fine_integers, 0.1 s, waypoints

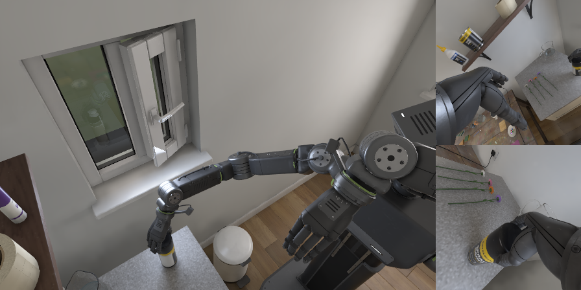R 598 -400 178, 0 0 -100, 87 50 0, 59, tips 13 5 104, 18 76 105, 3 76 105, -11 69 102, -23 71 92. L 410 -45 644, 0 0 -100, -100 0 0, 81, tips 13 10 103, 18 -89 104, 3 -90 105, -11 -90 102, -24 -88 86. Camera 689 47 1120, -40 -57 -72, -82 57 2
59845,-40036,17773,-15718,-27192,25,5856,1273,469,10422,1817,7576,10529,346,7594,10514,-1111,6918,10219,-2279,7092,9197,40978,-4465,64428,22210,-22191,-28,8060,1266,1033,10331,1773,-8901,10426,334,-8951,10525,-1053,-9011,10209,-2365,-8787,8574

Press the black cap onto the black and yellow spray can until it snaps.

59802,-40042,17268,-15720,-27201,23,4341,1484,3793,9821,1719,5724,10435,398,6634,10432,-981,6505,10154,-2285,7127,9192,40876,-4413,64432,22207,-22185,5,8060,1266,1033,10331,1773,-8901,10426,334,-8951,10525,-1053,-9011,10210,-2365,-8787,8574
